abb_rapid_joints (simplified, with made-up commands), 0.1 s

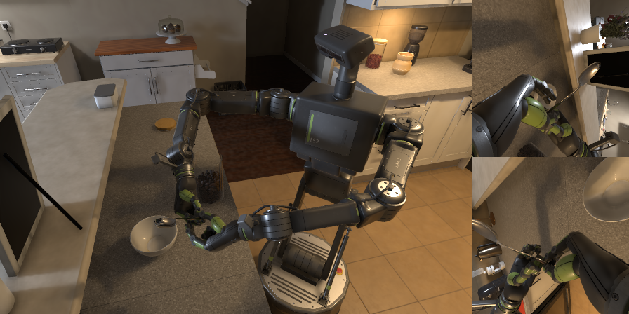R joints 95 61 -102 91 -52 31 -86, 601 -201 1116, 27 96 -6, 56 -20 -81, 0, tips 15 38 123, 25 49 125, 6 49 123, -10 42 56, -22 41 51. L joints 85 2 -84 49 -56 35 -101, 631 -194 1141, -17 -99 -1, -73 12 68, 22, tips 15 -28 124, 23 -66 126, 7 -65 125, -10 -40 65, -21 -39 60. Torso joints 473. Camera 1005 161 1727, -69 -42 -60, -52 85 0
T_ROB_R: MoveAbsJ [95.5,60.8,-102.3,90.5,-52.5,30.9,-86.3], v10, fine, tool0;
T_ROB_R: g_MoveTo 0.0;
T_ROB_R: Set_thumb [15.4,37.5,123.5];
T_ROB_R: Set_index [24.5,48.9,125.3];
T_ROB_R: Set_middle [6.1,48.7,123.5];
T_ROB_R: Set_ring [-9.9,41.9,56.0];
T_ROB_R: Set_little [-21.7,41.4,50.7];
T_ROB_L: MoveAbsJ [84.5,2.3,-83.8,48.8,-56.3,34.5,-101.0], v10, fine, tool0;
T_ROB_L: g_MoveTo 22.4;
T_ROB_L: Set_thumb [14.8,-28.0,124.4];
T_ROB_L: Set_index [23.4,-65.5,125.6];
T_ROB_L: Set_middle [6.6,-65.1,124.8];
T_ROB_L: Set_ring [-9.7,-40.0,64.9];
T_ROB_L: Set_little [-21.5,-39.2,59.7];
Set_torso [473.5];

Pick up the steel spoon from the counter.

T_ROB_R: MoveAbsJ [95.5,60.8,-102.3,90.6,-52.5,30.8,-86.3], v10, fine, tool0;
T_ROB_R: Set_thumb [18.4,65.5,110.4];
T_ROB_R: Set_index [18.5,32.7,117.4];
T_ROB_R: Set_middle [4.8,37.7,116.5];
T_ROB_R: Set_ring [-10.4,41.5,56.6];
T_ROB_R: Set_little [-21.0,40.6,51.4];
T_ROB_L: MoveAbsJ [84.5,3.3,-83.6,49.6,-56.3,34.8,-101.1], v40, fine, tool0;
T_ROB_L: g_MoveTo 37.4;
T_ROB_L: Set_thumb [14.8,-16.0,124.4];
T_ROB_L: Set_index [23.4,-77.5,125.6];
T_ROB_L: Set_middle [6.6,-77.1,125.8];
T_ROB_L: Set_ring [-9.7,-40.1,65.7];
T_ROB_L: Set_little [-21.3,-39.5,59.2];
